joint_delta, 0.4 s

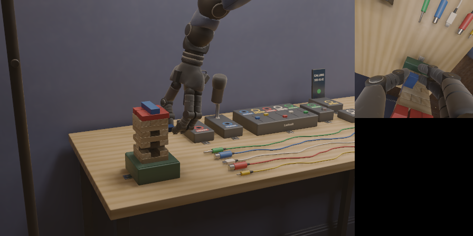R joints 3 123 -39 100 -32 27 -19, 528 -855 125, 25 7 -96, -55 83 -8, 19, tips 0 -22 177, 15 19 178, -15 21 179. Torso joints 609. Base. Camera 678 307 532, -13 -94 -31, -99 13 0

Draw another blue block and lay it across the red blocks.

R528509460510511503489498t500501500i500499500m500498500 B500500500
